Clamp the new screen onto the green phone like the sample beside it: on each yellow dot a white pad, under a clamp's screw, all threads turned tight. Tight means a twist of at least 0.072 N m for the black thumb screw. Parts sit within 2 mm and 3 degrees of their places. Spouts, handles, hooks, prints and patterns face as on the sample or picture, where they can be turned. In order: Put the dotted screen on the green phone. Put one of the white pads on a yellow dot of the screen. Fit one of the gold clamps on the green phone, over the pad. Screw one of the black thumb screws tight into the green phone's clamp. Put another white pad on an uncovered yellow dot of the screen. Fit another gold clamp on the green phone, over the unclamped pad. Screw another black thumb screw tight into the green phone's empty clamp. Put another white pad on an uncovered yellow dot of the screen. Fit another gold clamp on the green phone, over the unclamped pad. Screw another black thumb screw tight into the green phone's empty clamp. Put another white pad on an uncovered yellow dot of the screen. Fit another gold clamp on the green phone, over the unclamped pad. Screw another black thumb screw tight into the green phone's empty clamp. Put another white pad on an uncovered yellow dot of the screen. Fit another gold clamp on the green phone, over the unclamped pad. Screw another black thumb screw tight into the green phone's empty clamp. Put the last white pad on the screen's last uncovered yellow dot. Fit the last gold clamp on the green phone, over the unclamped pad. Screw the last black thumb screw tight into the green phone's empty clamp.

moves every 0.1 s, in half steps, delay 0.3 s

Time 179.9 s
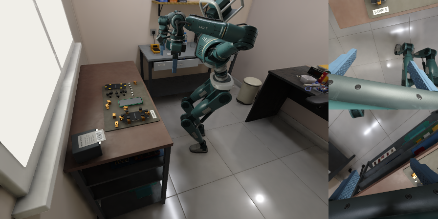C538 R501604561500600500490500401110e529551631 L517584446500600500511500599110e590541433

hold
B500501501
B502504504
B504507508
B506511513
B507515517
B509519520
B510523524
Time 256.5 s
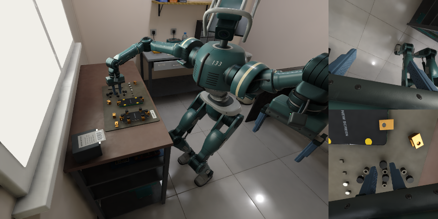C538 R425652482500600501416501445027e472582538 L582584322500600500446500584110e647541357

R500520500
R500518500
R500514500
R500508500
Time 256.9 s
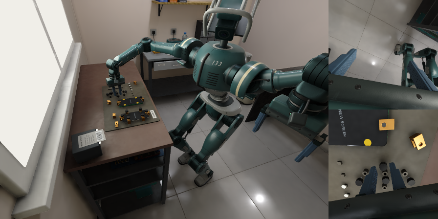C538 R425654482500600501416501445027e472583538 L582584322500600500446500584110e647541357

R500504500
R500502500
R500500500500500500481
R500500500
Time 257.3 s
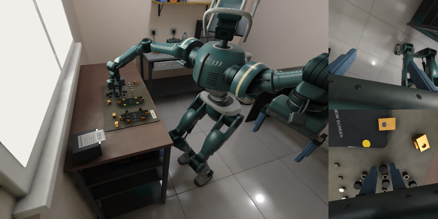C538 R425657482500600501416501445027e472584537 L582584322500600500446500584110e647541357

hold
hold
hold
hold
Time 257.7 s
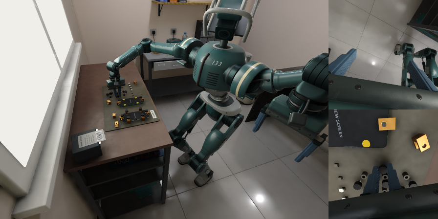C538 R425657482500600501416501445017e472584537 L582584322500600500446500584110e647541357

R501488498500494500500
R502476494500484500500
R504464485500464500500
R509464476500442500500
R512476469500420500500
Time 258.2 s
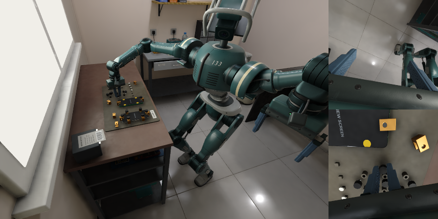C538 R425655482500600501418501443016e472584537 L582584322500600500446500584110e647541357

R513492465500404500500
R513500462500398500500e489496478
R514500460500398500500e489496476
R514498460500398500500e490498474
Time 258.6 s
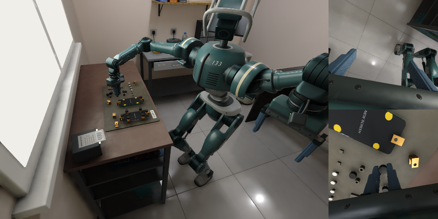C538 R427649477500600501453501412016e471582536 L582584322500600500446500584110e647541357

R513500462500402500500e491500477
R512500466500412500500e492498478
R510500475500426500500
R507500482500452500500
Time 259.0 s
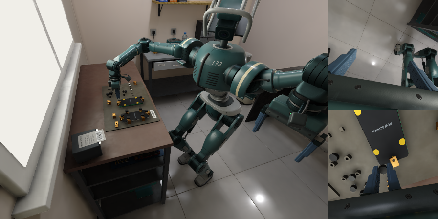C538 R430649468500600501525501403016e469582531 L582584322500600500446500584110e647541357

R502500491500476500500
R501500496500490500500
hold
hold
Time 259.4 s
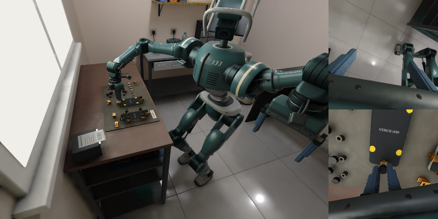C538 R432650463500600501566500425016e468581527 L582584322500600500446500584110e647541357

hold
R499502502
R499504502
R500506503
R502506501
R500506500
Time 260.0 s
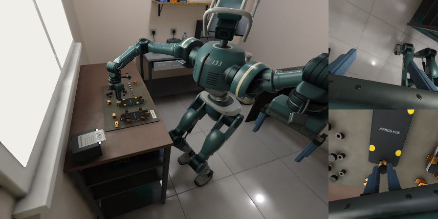C538 R432650463500600501568500426016e468582527 L582584322500600500446500584110e647541357

R500506500
R500508500
R500508500
hold
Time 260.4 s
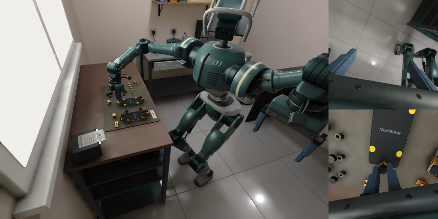C538 R432651463500600501568500426016e468582527 L582584322500600500446500584110e647541357

hold
R500508500
R500512503500506500500
R500512503500532500500
R500512503501564498500
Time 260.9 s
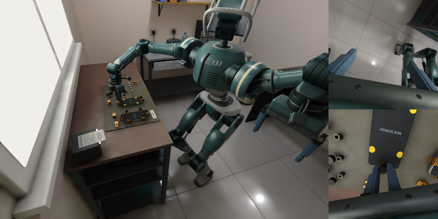C538 R432652463500600501568500426016e468582527 L582584322500600500446500584110e647541357

R500512503501594498500
R500514503500614500500
R502514504500624500500e500500503
R502514504500624500500e498496499
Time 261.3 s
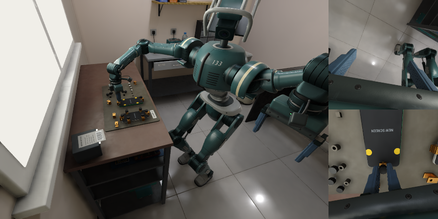C538 R432652463501600501542501409016e468583527 L582584322500600500446500584110e647541357

R500514503501624498500
R500514503500624497500
R500514503498624499500
R500514503500626500500
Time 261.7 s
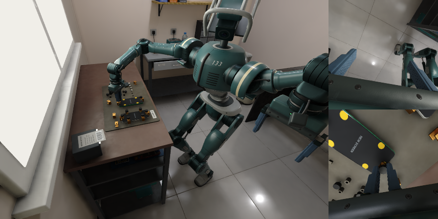C538 R432652463500600501457501410016e468582527 L582584322500600500446500584110e647541357

R500514503501624498500
R500514503501624498500
R500514503500624500500e498496499
R500514503500624500500
